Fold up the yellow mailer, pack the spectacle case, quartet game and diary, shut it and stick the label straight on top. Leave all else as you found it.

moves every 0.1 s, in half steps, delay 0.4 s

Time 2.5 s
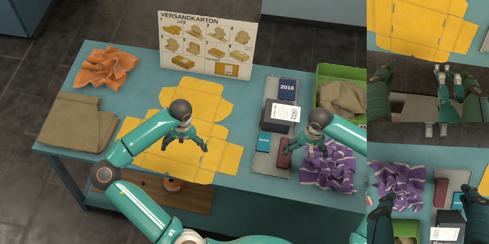C558 R599839423500600501401500515126t500425646i512574647m488574647e657792376 L490824426500600500599500486126t500575645i512426647m488426647e434779379

hold
R500494500 L500494500
R500480500e498506504 L500480500e497502506
R500462500502500500500e496502503 L500464498502500500500e497494508
R500452500e494486501 L500452498502500500500e499480504
R500446498502500498500e490480501 L500446498502500500500e503478504
R500454498e490476499 L500454500e504478502
R498464500e493474495 L500464500e502476500
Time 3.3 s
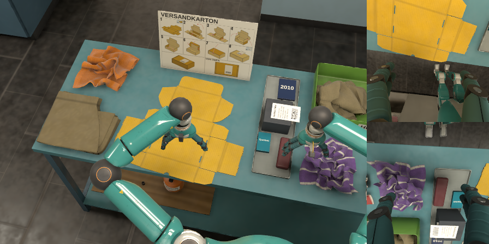C558 R599835423500600501401500515126t500425646i512574647m488574647e657793376 L490820426500600501599500486126t500575645i512426647m488426647e434779379

R500462500e491472493 L500462498500500500500e502472498
R500454500e489464489 L500454498e503464494
R500454498502500500500e490460487 L500454500502500500500e505460493
R500458498e488464486 L500460500e505464493
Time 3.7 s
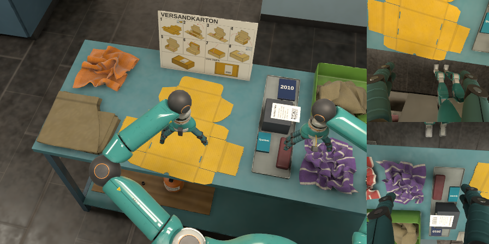C558 R599824422501600503401500515126t500425646i512574647m488574647e655788376 L490810425500600502599500486126t500575645i512426647m488426647e434774380

R500462500e484468486 L500464500500500500500e507468493
R500466502e480468483 L500466500e509470491
R500480502498500500500e476476481 L500478502498500500500e513476492
R500498502496500501500e478492485 L501496504496500499500e515488496
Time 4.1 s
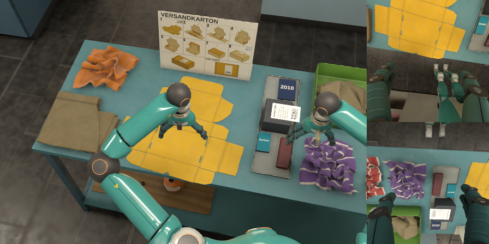C558 R599814422501600503401500515126t500425646i512574647m488574647e653780374 L490800425500600503599500486126t500575645i512426647m488426647e435766379

R499512504496500501500e487508494 L501510506496500501500e510504503
R500516502e496514503
hold
R500488500 L500490498
